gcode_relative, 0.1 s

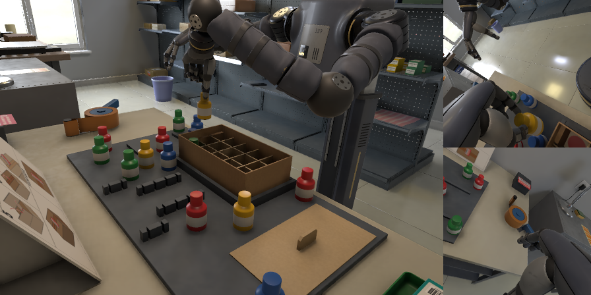R 472 -247 191, 0 0 -100, 100 0 0, 96, tips 15 -12 123, 21 106 124, 4 106 125, -13 107 122, -28 104 102. L 525 84 179, 1 0 -100, 24 97 0, 9, tips 15 -30 124, 15 -63 125, 7 -44 67, -10 -40 59, -21 -41 53. Base. Camera 824 847 386, -38 -83 -41, -91 41 3

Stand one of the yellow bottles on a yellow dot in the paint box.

T2 G91 G1 X8.2 Y20.8 Z2.2 A0.0 B0.0 C0.9 S0.0
T2 M100 (middle) 0.0 0.0 -1.4
